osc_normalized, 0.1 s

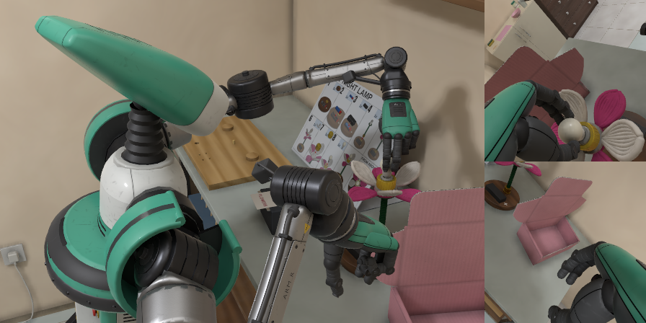R 278 -320 1135, -1 0 -100, 96 30 -1, 37, tips 15 21 124, 24 73 126, 6 73 126, -10 40 66, -21 39 60. L 587 71 1064, 1 -1 -100, 41 91 0, 26, tips 14 -26 124, 23 -68 125, 6 -67 125, -10 -43 56, -22 -42 51. Base. Camera -39 -837 1649, 26 84 -47, 95 -32 -4

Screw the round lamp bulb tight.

[0.000, 0.000, 0.000, 0.000, 0.000, 0.000, 0.22, 0.000, 0.000, 0.000, 0.000, 0.000, 0.000, 0.000, 0.000, 0.000, 0.000, 0.000, 0.000, 0.000, 0.000, 0.000, 0.000, 0.001, 0.006, 0.000, 0.000, 0.000, 0.74, 0.001, 0.053, 0.009, 0.000, -0.028, 0.003, 0.000, -0.029, 0.003, 0.000, 0.000, 0.000, 0.000, 0.000, 0.000, 0.000, 0.000, 0.000]
